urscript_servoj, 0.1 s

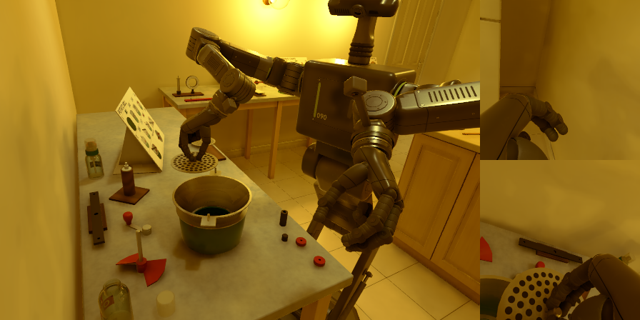R joints 112 36 -111 117 -112 94 -60, 455 -178 243, 3 -1 -100, 76 -64 3, 4, tips 16 37 124, 24 55 125, 6 55 125, -10 42 56, -22 41 51. L joints 126 53 -127 122 -135 81 -13, 533 293 331, 74 -20 -64, -26 -97 0, 44, tips 15 -17 124, 24 -76 125, 6 -77 125, -10 -40 66, -22 -40 59. Torso joints 377. Base. Camera 864 442 584, -62 -66 -43, -75 67 5
servoj([1.9584, 0.6302, -1.9360, 2.0419, -1.9471, 1.6383, -1.0547]) # right
rq_move(245) # right
set_thumb([0.016, 0.037, 0.124]) # right
set_index([0.024, 0.055, 0.125]) # right
set_middle([0.006, 0.055, 0.125]) # right
set_ring([-0.010, 0.042, 0.056]) # right
set_little([-0.022, 0.041, 0.051]) # right
servoj([2.2054, 0.9242, -2.2111, 2.1221, -2.3620, 1.4189, -0.2296]) # left
rq_move(138) # left
set_thumb([0.015, -0.017, 0.124]) # left
set_index([0.024, -0.076, 0.125]) # left
set_middle([0.006, -0.077, 0.125]) # left
set_ring([-0.010, -0.040, 0.066]) # left
set_little([-0.022, -0.040, 0.059]) # left
set_torso([0.377])
set_base([0.000, 0.000, 0.0000])

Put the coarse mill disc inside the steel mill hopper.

servoj([1.8837, 0.4659, -1.9479, 2.0185, -1.9396, 1.6742, -0.8603]) # right
rq_move(255) # right
set_thumb([0.015, 0.044, 0.122]) # right
set_index([0.023, 0.051, 0.124]) # right
set_middle([0.006, 0.051, 0.124]) # right
set_ring([-0.010, 0.043, 0.055]) # right
set_little([-0.022, 0.042, 0.051]) # right
servoj([2.2043, 0.9246, -2.2118, 2.1239, -2.3641, 1.4189, -0.2277]) # left
set_little([-0.021, -0.040, 0.058]) # left
